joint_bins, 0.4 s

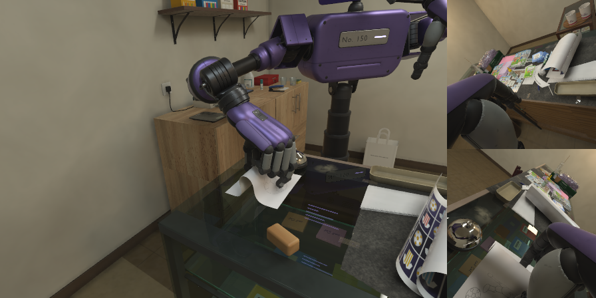R joints 41 70 -25 88 96 -75 -40, 721 -683 25, -2 -2 -100, 70 72 -3, 44, tips 25 26 219, 28 117 217, 11 76 118, -17 71 106, -37 70 96. L joints 109 10 -82 106 70 -99 92, 657 -77 263, 0 0 -100, -100 0 0, 168, tips 26 19 216, 37 -182 218, 7 -183 219, -22 -184 213, -49 -181 180. Torso joints 431. Camera 1369 -904 423, -91 12 -39, 17 98 -7

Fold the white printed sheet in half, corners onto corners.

128 128 128 129 128 128 128 0 129 147 123 129 110 124 128 129 123 127 129 124 127 129 124 128 128 128 128 128 128 128 255 128 128 128 128 128 128 128 128 128 128 128 128 128 128 128 128
